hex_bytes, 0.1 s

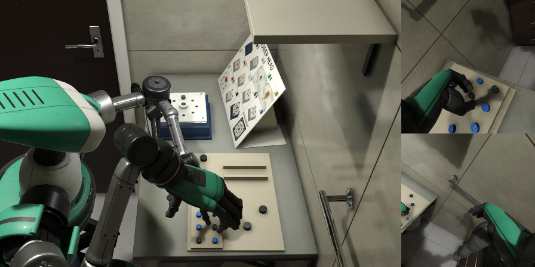R 8 669 491, 0 100 0, 100 0 1, 96, tips 15 -12 123, 21 106 124, 4 106 125, -13 107 122, -28 104 102. L 50 1117 775, 1 100 -1, -87 2 49, 24, tips 15 -27 124, 24 -66 125, 6 -67 125, -10 -40 66, -21 -39 59. Base. Camera 1154, 1 69 72, 100 -1 0

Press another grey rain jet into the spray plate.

80080080080080080000080080080080080080080080080080080080080080080080280180E800800800BEA800800800800800800800800800800800800800800800800800800
